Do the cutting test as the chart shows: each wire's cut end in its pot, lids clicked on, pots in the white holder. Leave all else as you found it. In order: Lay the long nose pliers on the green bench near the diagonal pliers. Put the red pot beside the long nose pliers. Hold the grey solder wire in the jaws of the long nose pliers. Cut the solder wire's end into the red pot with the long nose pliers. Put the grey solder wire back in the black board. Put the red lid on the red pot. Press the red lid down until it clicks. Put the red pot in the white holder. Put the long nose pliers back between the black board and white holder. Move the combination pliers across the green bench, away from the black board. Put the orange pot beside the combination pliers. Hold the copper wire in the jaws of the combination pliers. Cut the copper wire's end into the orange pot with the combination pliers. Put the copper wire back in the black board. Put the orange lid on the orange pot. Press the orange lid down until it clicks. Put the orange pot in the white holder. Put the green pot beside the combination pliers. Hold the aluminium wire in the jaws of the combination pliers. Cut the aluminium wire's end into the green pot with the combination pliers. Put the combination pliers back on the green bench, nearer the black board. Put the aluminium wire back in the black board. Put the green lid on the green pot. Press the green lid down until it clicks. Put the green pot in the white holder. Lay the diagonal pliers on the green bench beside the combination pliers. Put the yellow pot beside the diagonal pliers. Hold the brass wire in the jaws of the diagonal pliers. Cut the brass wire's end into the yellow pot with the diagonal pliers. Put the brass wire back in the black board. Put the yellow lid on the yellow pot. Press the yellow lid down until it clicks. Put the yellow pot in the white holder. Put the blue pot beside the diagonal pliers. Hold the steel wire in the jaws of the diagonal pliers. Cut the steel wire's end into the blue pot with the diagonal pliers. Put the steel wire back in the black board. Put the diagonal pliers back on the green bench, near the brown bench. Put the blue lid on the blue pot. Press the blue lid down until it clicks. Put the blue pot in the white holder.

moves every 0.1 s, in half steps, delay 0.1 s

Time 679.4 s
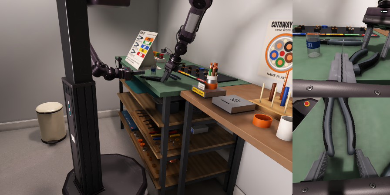C521 R528586545462591519546500589057e555476473 L498577562597500526526504403001e396513566

hold
hold
hold
hold
L490472503
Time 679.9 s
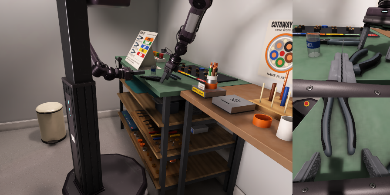C521 R528586545462591519546500589075e555476473 L498577562597500526526504403001e396513566

R499494498 L481442509e464478550
R502476499 L468432515e454470560
R503456497 L462436517
R508438493 L475460511
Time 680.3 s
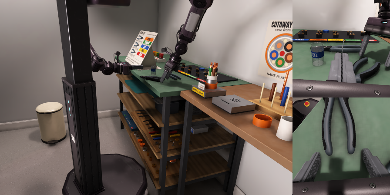C521 R528584545462590519546500589075e555475472 L495567564597500526526504404001e389509574

R510428494 L491486502
R511428491
R509438492
R505464496
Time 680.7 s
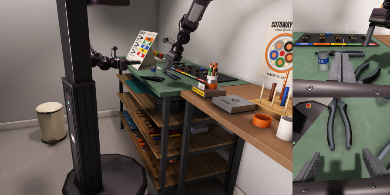C521 R530569544462591520546500589075e558468466 L492562565597500526526504403001e385506578

hold
R497498500
hold
R493502501499500498487 L496498501498500501500
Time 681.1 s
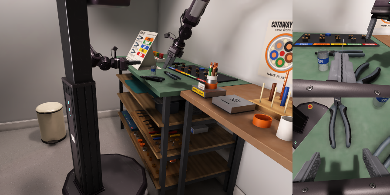C521 R531564544462591519546500589075e559466465 L492562565597500526526504404001e385506578

R475512511493500485500 L487500506496502514500
R450524522488500474500 L474500512494502526500
R429532534484500469500 L460498521491502532500
R420538539483502468500e474530614 L454498526491502532500
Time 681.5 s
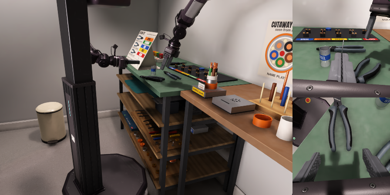C521 R526567546471595515546500589073e558468471 L489562566596511525525504403001e382502584

R426540537483502468500 L451496526491504532500
R438540529484500469500 L451496526492504533500
R458540518489500478500 L453496525492502533500
R478540508495500488500 L456496519493502532500
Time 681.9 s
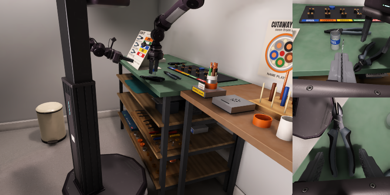C521 R510576554495600502546501589062e550475496 L479562573591537521522503402001e374488597

R492542499 L464496513493502532500
R497538497 L472498511495502531500
R499522498 L484500506496502520500
R499506498
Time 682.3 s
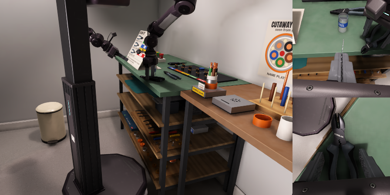C521 R507586555500600499547500589062e544480502 L470561577579559517520502402001e372476606

L499498498
hold
hold
hold
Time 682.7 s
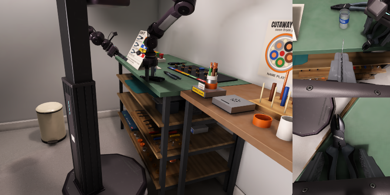C521 R507586556500600500546500589062e544481502 L470561577577561516519502402001e372475607

R502500496
R502500496 L502498496
L500498494
hold
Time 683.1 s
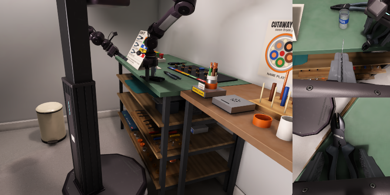C521 R507587555500600500546500589062e544481502 L470561577577561516519502402001e372475607

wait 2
R500498497500500500460
R500498497500500500460
R500498497500500500460
hold
R500500497500500500460
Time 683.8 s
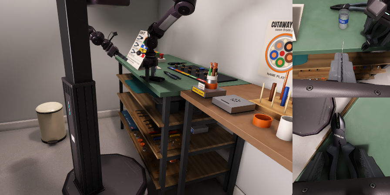C521 R507586555500600499546500589058e544481502 L470561577577561516519502402001e372475607

R500500497500500500490
R500500497500500500490
R500500497502500499490
hold
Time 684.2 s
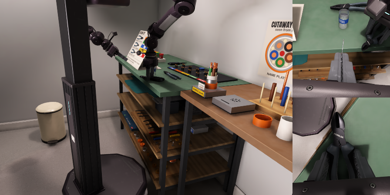C521 R507586555500600499546501589043e544481502 L470561577578561516519502402001e372475607

hold
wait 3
R500466494500508500500 L491500505497500515500
R504436489500518500500 L481498511495502528500
R511432482501526502500 L472496516493504532500
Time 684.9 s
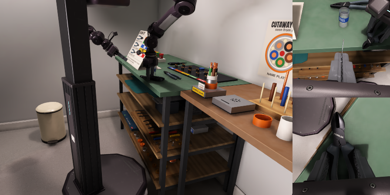C521 R507584555500600499549500587043e545480501 L469561578575565516519502402001e372473608

R518448474500530500500 L467496520492502533500
R516468473500532500500e519488473 L466494524495502534500
R515482474500536500500e515492474 L463492524495502534500
R516488473500536500500 L460490527495502534500
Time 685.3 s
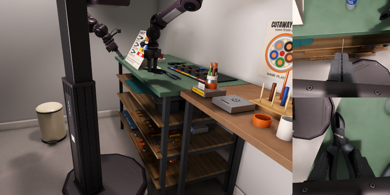C521 R510573550500600500567500575043e550476494 L462560583556582511517501401001e374461617

R516490473500536500500 L461490528493504532500
R518492472500536500500 L461492525493504532500
R518494472500536500500 L460492524495502534500
R518494472500536500500 L461492523494502536500
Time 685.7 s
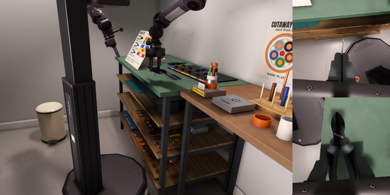C521 R514571545500600500585500553043e553476487 L454558589535594506514500401001e377448621

R518494472500536500500 L464494520494502536500
R518492474500536500500 L469494516495502534500
R516492473500536500500 L474494512495502531500
R518494472500536500500 L484496506497502521500
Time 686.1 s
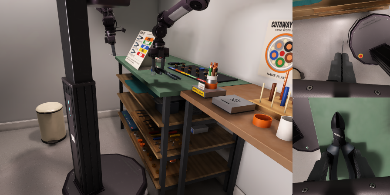C521 R519570539500600500596500527043e554476479 L446557594510600502513500401001e379452622

R519494473500536500500 L495500497
R519494473500536500500
R519496473500536500500
R520496475500536500500e504492470
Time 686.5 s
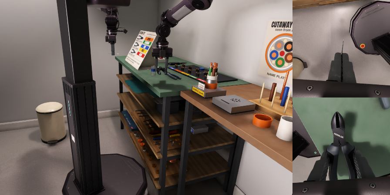C521 R523569534500600499600500499043e555476471 L445556596501600500512500401001e381458622

R522496476502536499500e505490472
R523496478502536499500
R522498476500536500500
R523498478500536500500
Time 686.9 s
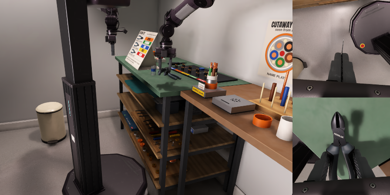C521 R528568529500600500596500471043e555475465 L445557595500600500512500401001e381458622

R523500478500536500500
R523500478500536500500
R523500478500536500500
R524498479500536500500
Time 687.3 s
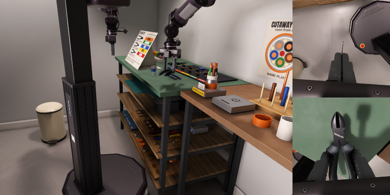C521 R533568524500600500584500446043e555474458 L445557595500600500512500401001e381458622

R524498479500536500500
R523500480500536500500
R521500482502536499500
R518498484502536499500
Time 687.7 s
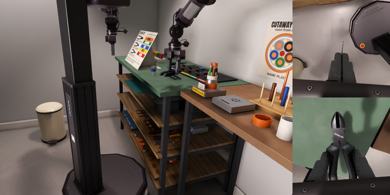C521 R539569520500600499566500424043e554473453 L445557595500600500512500401001e381458622

R514498485500536500500e500492487
R512498487500536500500e499494490
R512498490500534500500e498498491
R505500493500520500500e499500496
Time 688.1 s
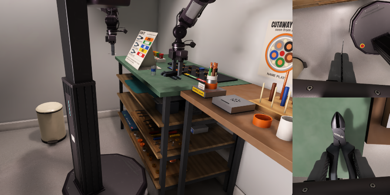C521 R542569517500600500542500409043e553472449 L445556595500600500512500401001e381458622

R500498497500506500500
R499498498
hold
hold
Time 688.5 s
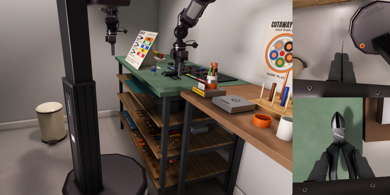C521 R543569517500600500533500406043e553472448 L445557595500600500512500401001e381458622

hold
R496498498 L497498500
hold
L497500500
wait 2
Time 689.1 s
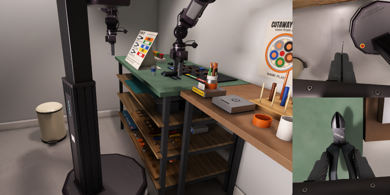C521 R543569517500600500533500406043e553472449 L445557596500600500512500401001e381457622

hold
R500528500502502499500
R501556502
R500558500
R500548500
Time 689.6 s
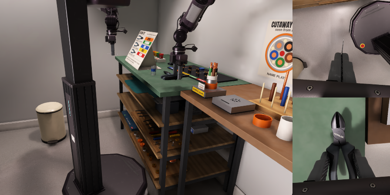C521 R543575517500600500533500405043e552475450 L444557596500600500512500401001e381457622

R499544498
R499538498
R499520498
hold
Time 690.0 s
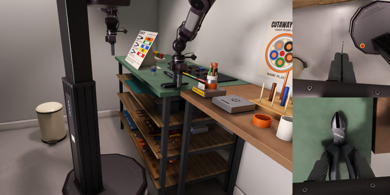C521 R543586517500600500533500405043e550479452 L444557596500600500512500401001e381457622

hold
hold
R500500497500502500515
hold
hold
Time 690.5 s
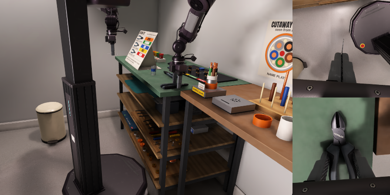C521 R543586517500600501532501405043e550479452 L444557596500600500512500401001e381457622

hold
R499500498
hold
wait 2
R497482497
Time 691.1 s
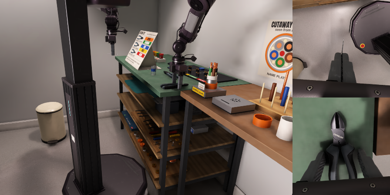C521 R543587517500600500532500405058e550479452 L445557596500600500512500401001e381457622

R497454497e510478494
R488434492500496500500
R470426481500490500500
R451434468500482500500
